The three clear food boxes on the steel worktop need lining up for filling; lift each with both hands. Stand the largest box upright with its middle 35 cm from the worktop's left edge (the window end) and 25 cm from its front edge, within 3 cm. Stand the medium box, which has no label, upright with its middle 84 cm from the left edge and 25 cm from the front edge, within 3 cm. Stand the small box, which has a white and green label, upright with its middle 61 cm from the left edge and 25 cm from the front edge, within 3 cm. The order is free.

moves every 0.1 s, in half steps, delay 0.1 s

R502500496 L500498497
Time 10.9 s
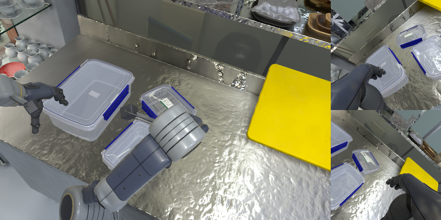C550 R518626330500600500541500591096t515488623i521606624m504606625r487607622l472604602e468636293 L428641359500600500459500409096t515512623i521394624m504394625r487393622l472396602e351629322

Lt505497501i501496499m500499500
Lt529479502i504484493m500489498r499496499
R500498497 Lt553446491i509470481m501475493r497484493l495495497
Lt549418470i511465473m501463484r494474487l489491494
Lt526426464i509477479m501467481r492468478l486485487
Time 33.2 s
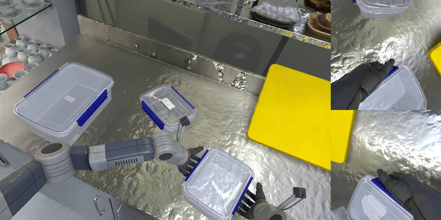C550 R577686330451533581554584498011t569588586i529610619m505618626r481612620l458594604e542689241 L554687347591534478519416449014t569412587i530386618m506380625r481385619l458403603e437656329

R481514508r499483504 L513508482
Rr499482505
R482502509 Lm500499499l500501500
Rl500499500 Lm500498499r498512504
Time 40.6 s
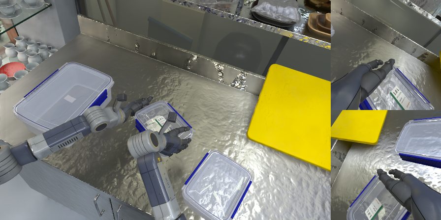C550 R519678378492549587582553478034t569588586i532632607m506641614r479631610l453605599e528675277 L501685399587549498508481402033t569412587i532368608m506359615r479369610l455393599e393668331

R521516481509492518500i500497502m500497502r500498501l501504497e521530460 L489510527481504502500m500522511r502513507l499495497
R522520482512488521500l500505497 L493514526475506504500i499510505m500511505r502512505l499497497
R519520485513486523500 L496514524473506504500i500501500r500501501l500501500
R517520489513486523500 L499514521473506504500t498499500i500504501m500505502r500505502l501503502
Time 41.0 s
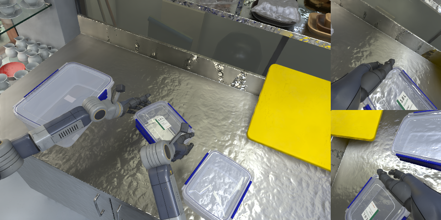C550 R523681374482542589577563486032t569588586i532630609m506639615r479631610l455608597e532681269 L499688405586550489505469405013t569412587i529388619m506381626r481385619l454390596e396663334

R514520492513488523500 L499512518474508506500t497498499i499508503m500510503r501509503l501505504
R511518494512488521500l500501500 L500510513478508505500t497498499i499510503m500511504r502513504l502506504
R507514497508490517500 L501506507481504502500t496497499i499509503m500510502r501509503
R500508503505496509500 L505504496488502502500t503502501i500495498m500494498r499495498l502510504
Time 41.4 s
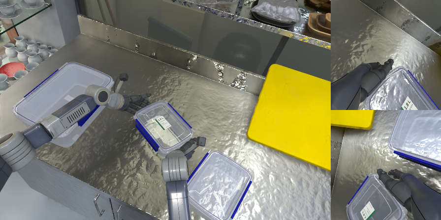C550 R525685373467529590565576500031t569588586i532629609m506639616r479630610l454610596e532688260 L499691409583549474501451413004t566410586i529394621m506389628r482394622l456395600e406657337

R490502510 L510504487l502509504
R484500515500500500500 L512502480i501493498
R483498517 L514502479e497502500
R484498515 L514500479e497500500
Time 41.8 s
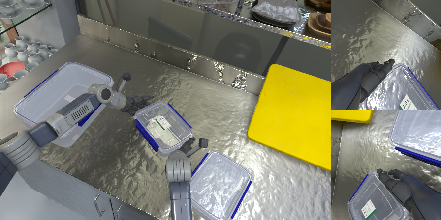C550 R524686375464526590562578502031t569588586i532629609m506639616r479630610l454610596e531688260 L501692407583548470501447416011t569412587i529389619m506383627r481390621l458405604e408657337

R483498517 L517500476e502502499
R484496515i499496504 L517500476i499505502
R483494514i499494505 L515500477i498509504
R486486511i499492507r500498502 L515492480i498512505l500501500
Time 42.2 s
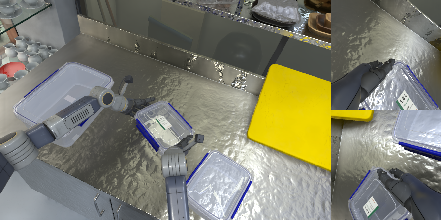C550 R522686378466527590563578500036t569588586i532635605m506641614r479632609l454610596e531686263 L503692404583549473503448415016t569412587i531381616m506382626r481388620l458405604e406657338

R486474508i499490508m499496504r500497503e509486511 L513478482i498515506r501502501l500502500
R487458506i500489509m499495504r500496504 L513460482i498517506
R487444506i500487510m499494505r500495504l500499500 L513448482i498519507m500502501r501503502l501503501
R485442504i500486510m499494505r501495505 L513446482i497520507
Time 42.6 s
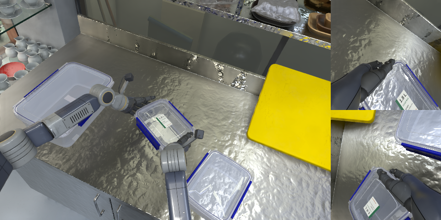C550 R522682379467529590563577499036t569588586i532636605m506642613r479634608l454611596e532683266 L503688404583549473504448415016t569412587i530381615m506381626r481388620l458405604e405655338

R484450505i500485510m499494505r501494504 L515452480i497521507m500502501l501503501
R483468508i500485510m499494504r500494504 L515470480i497523507r501503501
R483484508i500485509m498494504 Li497524507
Ri500485509m498494503 Li497525508
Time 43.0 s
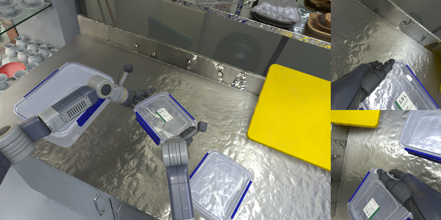C550 R522673378468529590563577498033t569588586i532632607m506640616r479632610l454610596e533680269 L502679404583550474504448415015t569412587i530382616m505382627r481389621l458406604e405652339

Ri500486509 Li497526508
Ri500487508r500495503 Li497527508m500500499
Li497528507
R472494500507496505500m497495504r500494504 L511498473496512498500i497529507m500499500r500501500
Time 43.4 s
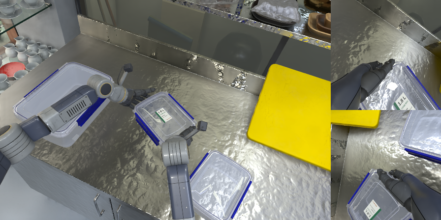C550 R522673378468529590564577498031t569588586i531629610m507639615r479631610l454610596e534679269 L502678405583549474504448415013t569412587i529384617m505383626r482390621l459407604e405652339

R456494487506504508500i502488508 L502500465496520501500i497529507m500499500r499500500
R437498473506512508500e478518498 L492502452494528502500i497530507r499499499
R423502462505518509500e462524497 L485504443494534505500i497530507l500499500
R414508454506522511500i502488507m496494504e434538494 L480512437492540506500i497531507
